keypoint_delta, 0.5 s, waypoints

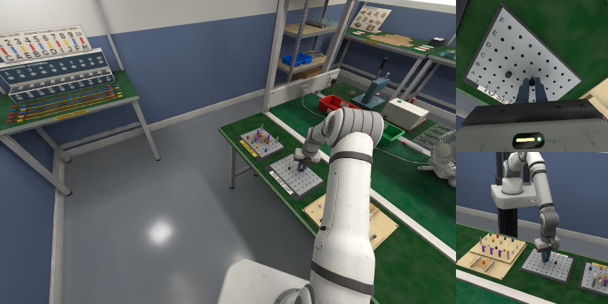R 378 752 605, -1 100 -1, 97 0 -25, 12. Base. Camera 1551, 0 72 70, 100 0 0

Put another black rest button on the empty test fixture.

R500502500513499497491499503 B500500500
